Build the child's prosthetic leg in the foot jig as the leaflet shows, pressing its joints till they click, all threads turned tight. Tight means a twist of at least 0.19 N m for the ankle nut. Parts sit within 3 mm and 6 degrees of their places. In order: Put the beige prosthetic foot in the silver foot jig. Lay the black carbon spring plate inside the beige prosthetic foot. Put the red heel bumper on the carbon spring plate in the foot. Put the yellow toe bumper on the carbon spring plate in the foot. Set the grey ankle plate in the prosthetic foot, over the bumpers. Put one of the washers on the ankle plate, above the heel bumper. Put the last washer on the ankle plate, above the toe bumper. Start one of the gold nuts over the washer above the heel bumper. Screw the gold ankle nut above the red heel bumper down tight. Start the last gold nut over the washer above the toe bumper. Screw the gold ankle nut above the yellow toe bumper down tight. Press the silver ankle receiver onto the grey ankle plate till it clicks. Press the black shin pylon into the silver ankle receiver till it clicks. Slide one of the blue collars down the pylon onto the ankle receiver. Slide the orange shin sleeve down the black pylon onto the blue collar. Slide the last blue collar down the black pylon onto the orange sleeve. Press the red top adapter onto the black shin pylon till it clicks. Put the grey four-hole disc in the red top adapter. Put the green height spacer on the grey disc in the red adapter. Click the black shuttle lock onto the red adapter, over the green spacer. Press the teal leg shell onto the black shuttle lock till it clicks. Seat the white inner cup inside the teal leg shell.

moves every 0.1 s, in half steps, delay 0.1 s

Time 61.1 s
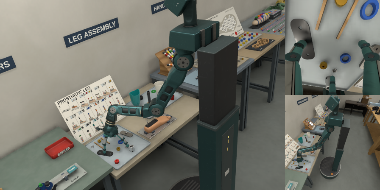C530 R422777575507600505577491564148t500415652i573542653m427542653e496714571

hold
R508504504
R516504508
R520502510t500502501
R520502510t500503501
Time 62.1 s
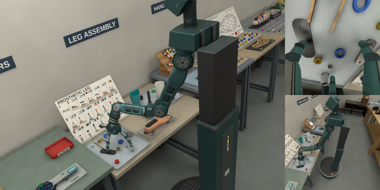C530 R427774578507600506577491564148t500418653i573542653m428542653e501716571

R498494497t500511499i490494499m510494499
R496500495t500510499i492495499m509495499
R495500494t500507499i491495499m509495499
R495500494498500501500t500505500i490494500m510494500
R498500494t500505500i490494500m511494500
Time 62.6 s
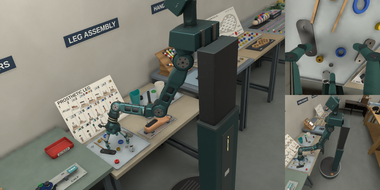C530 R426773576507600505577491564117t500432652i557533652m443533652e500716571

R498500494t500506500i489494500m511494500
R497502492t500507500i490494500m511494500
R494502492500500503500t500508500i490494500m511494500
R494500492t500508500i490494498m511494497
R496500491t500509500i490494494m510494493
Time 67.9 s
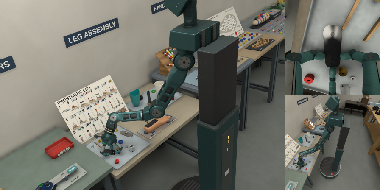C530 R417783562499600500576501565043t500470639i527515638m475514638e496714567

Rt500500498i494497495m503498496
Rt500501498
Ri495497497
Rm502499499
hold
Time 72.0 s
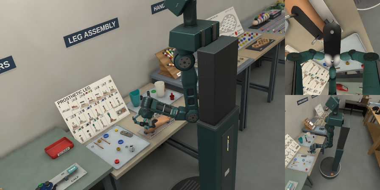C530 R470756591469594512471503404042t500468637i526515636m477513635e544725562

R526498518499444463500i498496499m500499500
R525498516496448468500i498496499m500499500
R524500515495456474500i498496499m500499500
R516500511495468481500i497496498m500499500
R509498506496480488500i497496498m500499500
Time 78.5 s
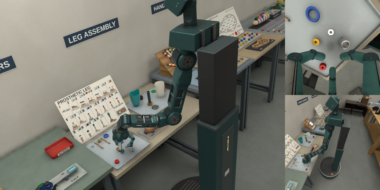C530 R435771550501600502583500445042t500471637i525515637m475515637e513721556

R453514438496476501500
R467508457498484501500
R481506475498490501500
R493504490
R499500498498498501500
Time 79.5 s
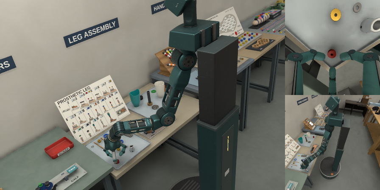C530 R427775539500600500591500458042t500471637i525515637m475515637e506718552

R497530502500492500500t500502500i498499500m502499500
R496536501501492502500t500501499i498499499m502499499
R497530500t500503499i496497498m504497498
R500520500500498500500t500499500i499500500m501500500
R500510500t500502500i497498499m503498499
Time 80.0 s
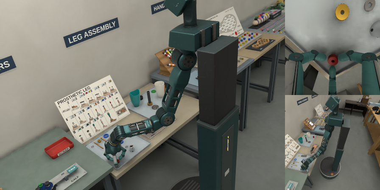C530 R427782539500600500593500463033t500474636i521512635m479512635e506718552

Rt500500501i501501502m499501502
Rt500502500i498499500m502499500
Rt500502500i499499501m501499501
Rt500507500i494496500m506496500
Rt500512501i491495501m509495501
Rt500501500i499499500m501499500
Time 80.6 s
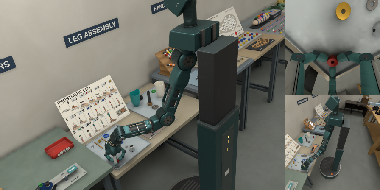C530 R426783539500600500593500463023t500480637i517510637m483510637e506718552

Rt500500497i497498496m503498496
Rt500502495i493496493m507496493
Rt500505496
Rt500504498
hold
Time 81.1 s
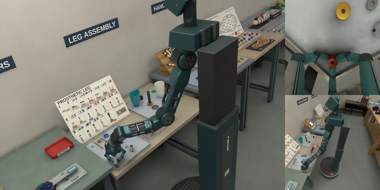C530 R426783539500600500593500463023t500480635i517510635m483510635e506718552

hold
R501486502
R504470505498502501500
R512466516500508500500
R524470532500514500500
R539470551500522500500
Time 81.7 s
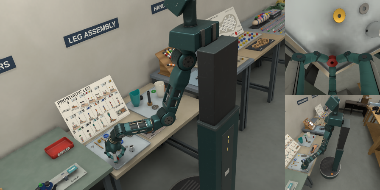C530 R428777542500600500591500459023t500480635i517510635m483510635e509720554

R548470567500528500500
R554470574500532500500
R556470578500534497500
R555470576500534497500
R555470576502534499500
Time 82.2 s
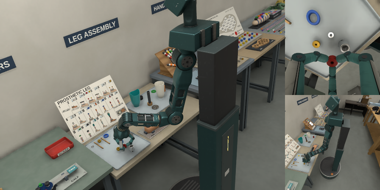C530 R442768561500600499576500435023t500480635i517510635m483510635e521723560

R555470576502534499500
R557470575502532499500
R557472575502532499500
R556476578502534499500
R556478578500534500500
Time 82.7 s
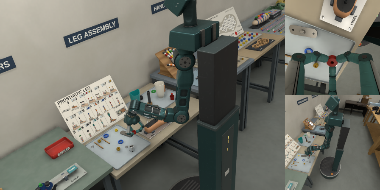C530 R458760582499600500552500415022t500479635i517510635m484509635e530725563

R555480576500532500500
R549484568500528497500
R541488554500524497500
R527492539502518499500
R515496524502510499500
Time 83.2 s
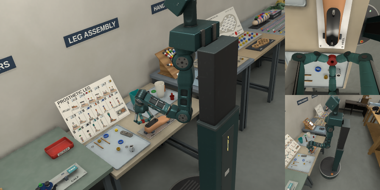C530 R471756600499600499527499404022t500479635i516510635m484509635e533725564

R507498510
hold
R500500500
hold
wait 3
R509504508i495496497m505496497
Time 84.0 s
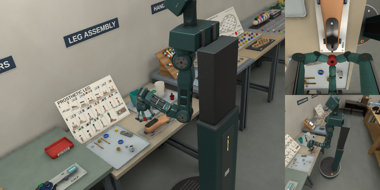C530 R473755602500600500525500403022t500479635i516510635m484509635e533725564

R518508517502500499500
R515512514
R508516507
R504518502
R500516500
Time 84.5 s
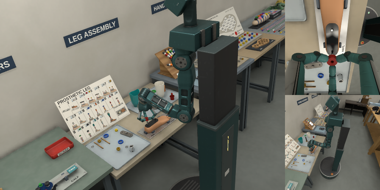C530 R476759605500600500525500403022t500479635i517510635m484509635e536725563

R500510500
hold
hold
R500512500
R500526500
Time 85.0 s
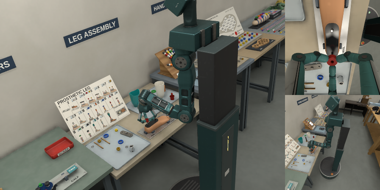C530 R475760605500600500525500403022t500479635i517510635m484509635e537725563

R500532500
R500530500
R502530499t500504498i495496498m505496498
R503526500t500503498i496497498m504497498
R500512503t500501499i499499499m501499499
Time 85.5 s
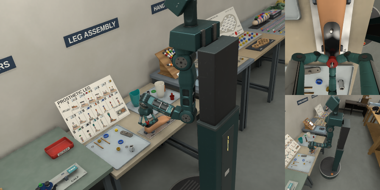C530 R476768604501600500525500403022t500480635i517510635m484510635e539725562

R500502500t500499500i500500499m500500499
Rt500499500i501501500m499501500
Rt500498500i501501500
Rt500498500i502501500m498501500
Rt500496499i503502499m497502499
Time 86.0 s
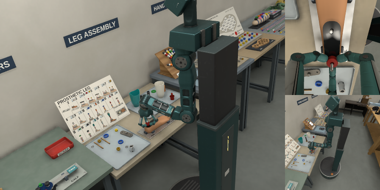C530 R476769605500600500525500403026t500477635i518511635m482510635e539725562

hold
Rt500498501i503502501m497502501
Rt500499502m497502502
Rt500499502i502501502
hold
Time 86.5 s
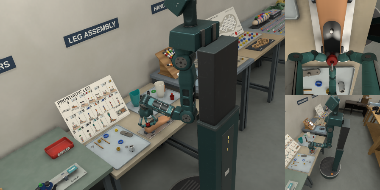C530 R476769605500600500525500403036t500473636i522513636m477513636e539725562

hold
R500484500
R500464500
R498446501
R494440502t500501500m501500500
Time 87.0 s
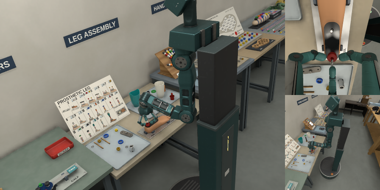C530 R475762605500600500525500403037t500473636i523513636m477513636e537725562

R478454504
R459476509
R434494515
R412504519
R403512521
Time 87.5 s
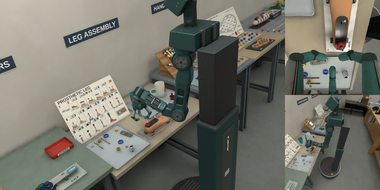C530 R461756608501600500525500403036t500474636i523513636m478513636e522723568

R401520522
R403526521
R407530520
R410536521
R412544519
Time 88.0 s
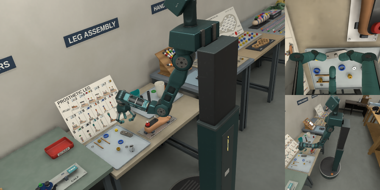C530 R435763614501600500525500403036t500474636i523513636m478513636e500715575

R421548518
R432544516501500504500
R453534511
R472522506
hold
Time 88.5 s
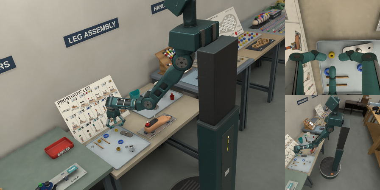C530 R419773617500600500525500403036t500474636i523513636m478513636e485705579

R497502500
hold
R500500500
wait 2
R502510499t500501500i498499500m501499500
R502522496t500502499i497498499m503498499
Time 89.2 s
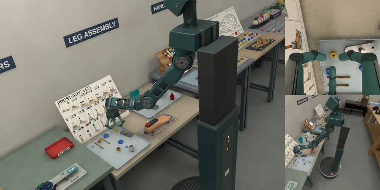C530 R419774617499600500525501403035t500474636i523513636m478513636e485705579

R502532496499498498500t500502500i498499500m502499500
R500536497t500501500i499499500m501499500
R499530498t500503499i496498498m504498498
R499520498t500499500i500500501m500500501
R500510500t500502499i497498499m503498499
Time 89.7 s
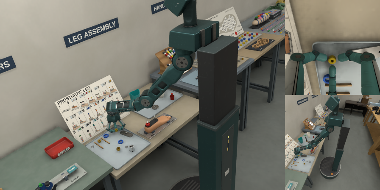C530 R419782616500600500526500403028t500477636i519511635m481511635e483703580

Rt500501501i500500501m500500501
Rt500502500i498499499m502499499
R500500500t500503499i495497498m505497498
Rt500502501i499499501m501499501
Rt500504501i497498501m503498501
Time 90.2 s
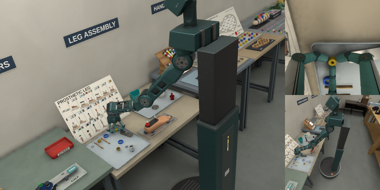C530 R419783616500600500526500403021t500480635i516509635m485509635e482702580

Rt500504501i497498502m503499502
Rt500504500
Rt500500499i499499499m501499499
Rt500503497i496498496m504498496
Rt500505496i492496494m507496494
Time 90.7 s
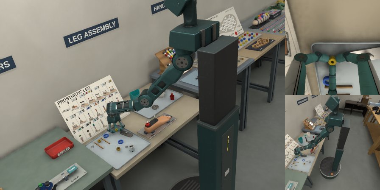C530 R419783616500600500526500403018t500482636i515508636m486508636e482702580

Rt500506496i492495494m508495494
Ri493496495
Rt500505497
hold
Rm507496496
R500498500
R502486499
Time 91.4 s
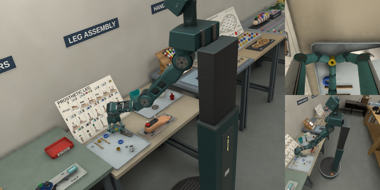C530 R419783616500600500526500403016t500483635i514508635m486508635e482702580

R506472501500502500500
R521466501500508500500
R538466501500514500500
R564466502500520500500
R582464503500524500500
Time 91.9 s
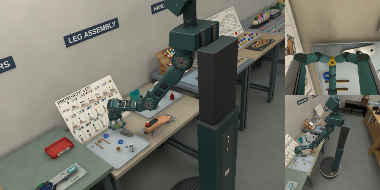C530 R425775616500600500518500402016t500483635i514508635m486508635e493711578

R591466501499528498500
R593466500499528498500
R594466501499530498500
R592466503500530497500
R592464503500528497500
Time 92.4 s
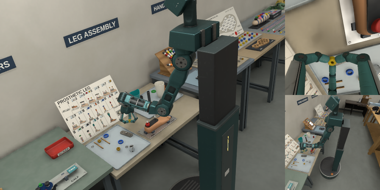C530 R450765617499600500492500400016t500483635i514508635m486508635e510720574

R592464503499528498500
R594468504499530498500
R592472503500530497500
R584482502500526497500
R570490502500522497500
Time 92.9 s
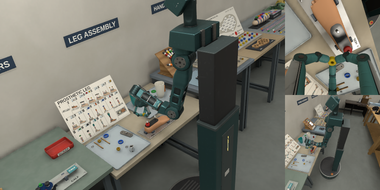C530 R475756617500600500465500406016t500483635i514508635m486508635e524723570

R548496501499514498500
R531498501500508500500
hold
R503500500500502497500
hold
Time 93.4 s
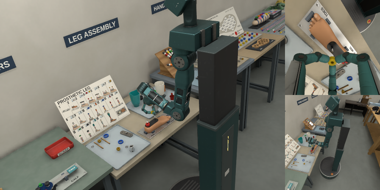C530 R485755617500600500456500410016t500483635i514508635m486508635e528724569

hold
hold
hold
hold
R513508500
R523516500500500503500
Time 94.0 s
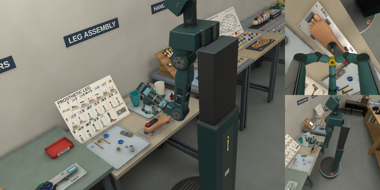C530 R486756617501600500456500410016t500483635i514508635m486508635e529724568

R520518500
R510518500
R503518500
R500516500
R500512500
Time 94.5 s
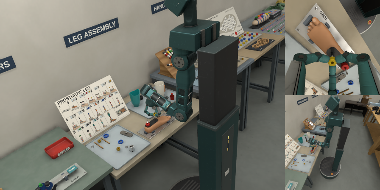C530 R489761617499600500456500410016t500483635i514508635m486508635e532725566

hold
hold
Rt500504498i493495495m507495495
R500502500
R500514500
R500526500
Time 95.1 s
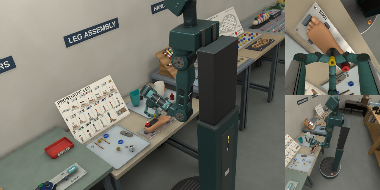C530 R489763617500600500456500410016t500482635i514508635m486508635e533725566

R500530500
R500530500
R502532499
R498522501t500503499i495496497m505496497
R498508501t500501499i498499499m502499499
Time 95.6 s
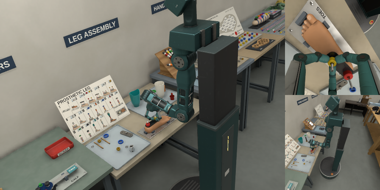C530 R489770617500600500456499410016t500482635i514508635m487508635e534725565

Rt500499500i500500499m499500500
Ri501501500m499501500
Rt500498499i502501499m498501499
Rt500498499
R500500500t500496500i503502500m497502500
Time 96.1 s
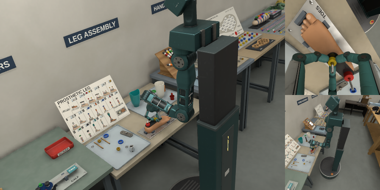C530 R489770618500600500456500410021t500480635i516509635m485509634e534725565

Ri503502501m496502501
Rt500498501i503502501m496502501
Rm497502501
Ri502501501m498501501
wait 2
R500482500
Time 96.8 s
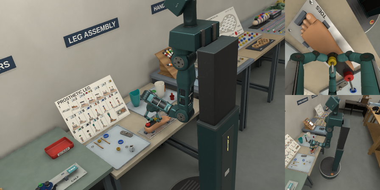C530 R489770617499600500456500410030t500477636i520512636m480512636e534725565

R500462500
R500444500503500500500
R496434498504500502500
R481448495504504505500
R462472489506508508500
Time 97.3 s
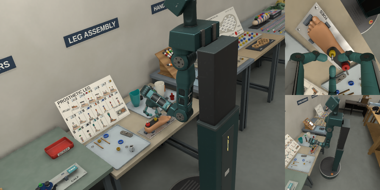C530 R488757617498600502456501410030t500477636i520512636m480512636e531725566

R434488482510510513500
R413498475511514517500
R405500474507516520500
R402502474502516519500
R402512474498516514500
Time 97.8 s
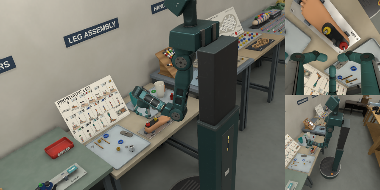C530 R467755612485598511445501417030t500477636i520512636m480512636e521723569

R403526475496516508500
R413546478491516502500
R423560481488516494500
R436558486488514484500
R452550489486510478500
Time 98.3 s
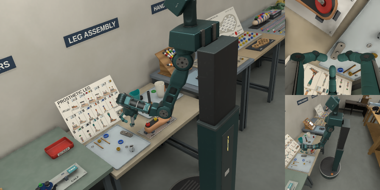C530 R443766605486599507432495426030t500477636i520512636m480512636e500715572

R471534495488506481500
R486516498494504485500
R497506500
R502502499499500498500
hold
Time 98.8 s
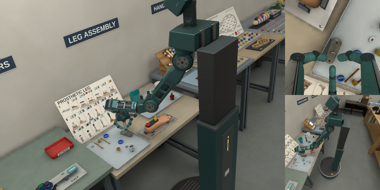C530 R437772604499600501429500430030t500477636i520512636m480512636e489708575

hold
hold
R502510499t500505500i496498500m504498500
R502520499499500498500t500503500i497498499m502499499
R502532499i499499500m501499500
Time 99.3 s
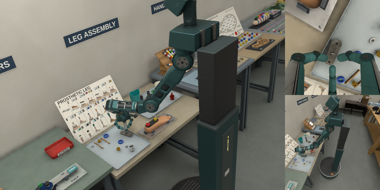C530 R437774604500600500429500430025t500480636i518510636m482511636e488708575

R502536499i499499500m501499500
R502532499t500503499i495497498m505497498
R500520500t500499500i499500500m500500501
R500508500t500503499i496498498m503498498
R500502500t500505497i493496496m507496496
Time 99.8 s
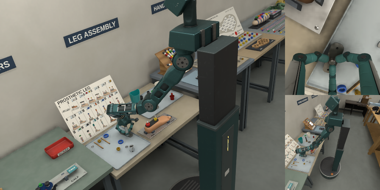C530 R438781604500600500429500430020t500481636i515509635m484509635e487707575

Rt500508496i491495494m509495494
R500500500t500504498i495497497m505497497
Rt500503499i495497497m505497497
hold
Rt500505498i493496496m507496496
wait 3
R500484500
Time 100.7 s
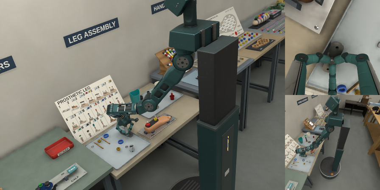C530 R438781604500600500429500430011t500485634i511507634m488507634e487707575

R503466500500496500500
R511454502500484500500
R527450502500470500500
R541442504500452500500
R554434504500440500500
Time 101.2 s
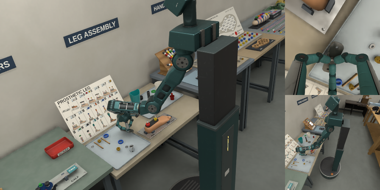C530 R441771604500600500442499419011t500485634i511507634m488507634e497714573

R562432506500434500500
R569436505500430500500
R575442506500430500500
R578452506500430500500
R579470505502430499500
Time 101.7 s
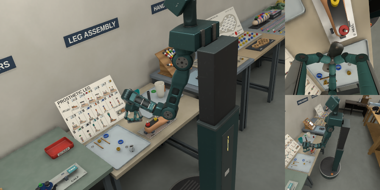C530 R460754605500600499502499400011t500485634i511507634m488507634e520723568

R578486506502434499500
R569500505500444500500
R556508505500456500500
R538510504500470500500
R522508503500482500500
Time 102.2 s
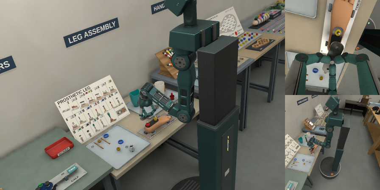C530 R478752607500600500552500414011t500485634i511507634m488507634e539725562

R511504502500492500500
hold
hold
hold
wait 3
R506506511500498500500
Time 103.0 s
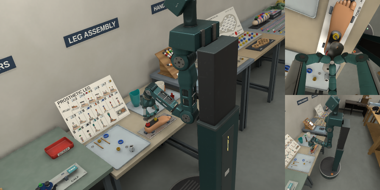C530 R481753607500600500556500417011t500485634i511507634m488507634e540725561

R511514522
R513518520
R508518511
R504518505
R500516500
